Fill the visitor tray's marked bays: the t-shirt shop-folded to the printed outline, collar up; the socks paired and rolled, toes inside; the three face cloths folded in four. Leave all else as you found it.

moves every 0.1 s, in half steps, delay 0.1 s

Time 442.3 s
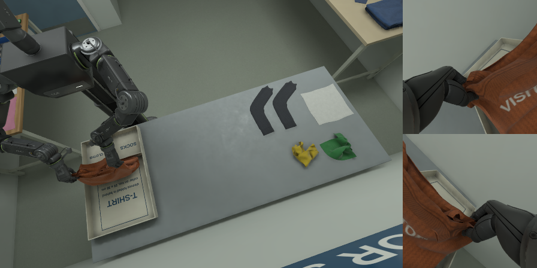C570 R315742278503600492537491408002t513530604i518545606m504544606r489538602l477540592e231689322 L370742295502600492476508597000t517467604i519452607m503458606r490462602l477460592e422656342

R509524473 L511526473e499536506
R511526473 L511526473e499534506
R509526473 L511526473
R511526473 L509526473
R509524471 L509524473
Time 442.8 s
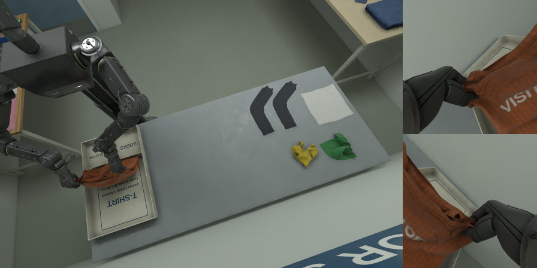C570 R318748271503600492537491408002t513530604i518545606m504544606r489538602l477540592e236691321 L372748289502600492476508597000t517467604i519452607m503458606r490462602l477460592e422662343

R509524471 L509524473
R509524471 L511524473
R509524473 L511524471
R510522475 L510522475
R508520477 L510520477
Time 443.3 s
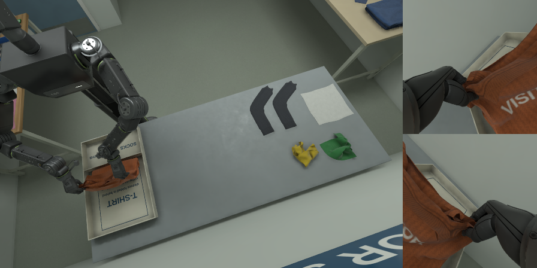C570 R320754264503600492537491408002t513530604i518545606m504544606r489538602l477540592e241693319 L374754282502600492476508597000t517467604i519452607m503458606r490462602l477460592e419666342

R506516481 L508516481
R505512485 L505512485
R503506492
L502502498
Le493498495
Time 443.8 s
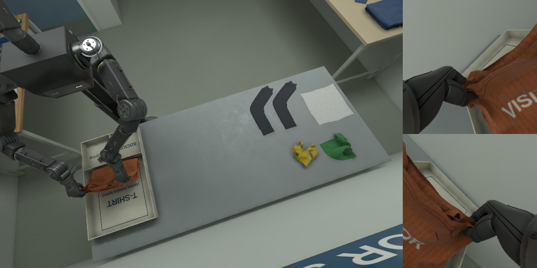C570 R321757260504600492537491408002t513530604i518545606m504544606r489538602l477540592e245695318 L376757278502600492476509597000t517467604i519452607m503458606r490462602l477460592e417669341

hold
hold
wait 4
R502498504
hold
hold
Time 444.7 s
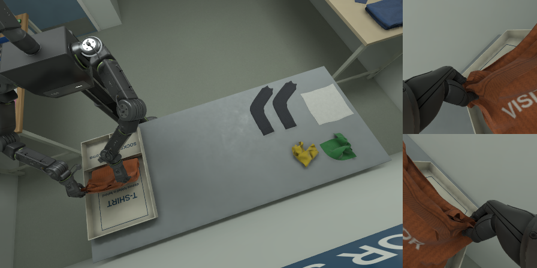C570 R321757260504600492537491408002t513530604i518545606m504544606r489538602l477540592e245695318 L376757278502600492476509597000t517467604i519452607m503458606r490462602l477460592e416668341

hold
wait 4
Re499500492 L500496502e500502498
Re497504490 Le504504498
Re495510490 Le506506497
R498496502e495516492 Le506508499
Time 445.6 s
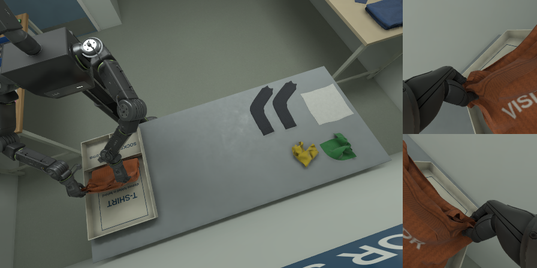C570 R321757261503600492537491408002t513530604i518545606m504544606r489538602l477540592e245695317 L376757278502600492476509597000t517467604i519452607m503458606r490462602l477460592e417668341

Re493520493 Le508508499
R500496502e493522493 Le510512499
Re493526491 Le510512499
Re493528491 Le510514501
Re493530491 Le510514501
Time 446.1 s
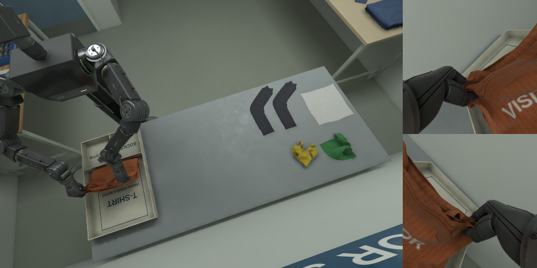C570 R321757260504600492537491408002t513530604i518545606m504544606r489538602l477540592e243700316 L376757278502600491476509597000t517467604i519452607m503458606r490462602l477460592e419670341

Re493530491 Le510516503
Re495530490 Le510516503
Re495530490 Le508516503
Re495530490 Le508516503
Re497530488 Le508516503
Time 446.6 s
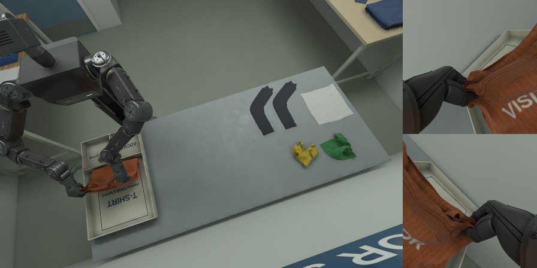C570 R321757260503600492537491408002t513530604i518545606m504544606r489538602l477540592e241706314 L376757278502600491476509597000t517467604i519452607m503458606r490462602l477460592e421674341

Re497532488 Le508516503
Re497534488 Le507518505
Re497534488 Le507518505
Re499530490 Le505516506
R500498502e501524492 Le504514504
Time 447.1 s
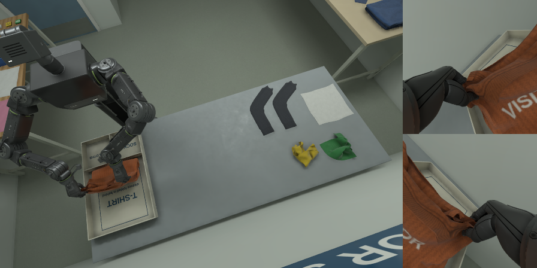C570 R321757260504600492537491408002t513530604i518545606m504544606r489538602l477540592e239713312 L376757278502600491476509597000t517467604i519452607m503458606r490462602l477460592e423677342

R500500502e501518494 L500500504e502512504
Re502514496 Le500510502
hold
Re502508498 Le500506500
hold
